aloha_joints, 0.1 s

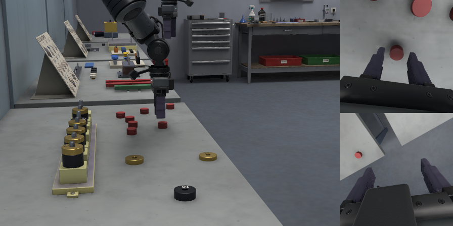R joints -24 117 -13 109 -46 12 117, 348 -535 272, 0 0 -100, 0 -100 0, 94. L joints 54 4 -104 87 -72 -35 11, 282 -35 52, 0 0 -100, 33 -94 0, 46. Torso joints 628. Base. Camera -71 1508 415, 20 -95 -22, -98 -20 -1
[0.949, 0.073, -1.806, 1.522, -1.252, -0.604, 0.193, 0.49, -0.420, 2.047, -0.222, 1.910, -0.800, 0.204, 2.044, 1.00, 0.628, 0.000, 0.000, 0.000]

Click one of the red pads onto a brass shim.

[0.933, 0.058, -1.817, 1.505, -1.237, -0.615, 0.191, 0.49, -0.419, 2.046, -0.223, 1.910, -0.799, 0.204, 2.043, 1.00, 0.628, 0.000, 0.000, 0.000]
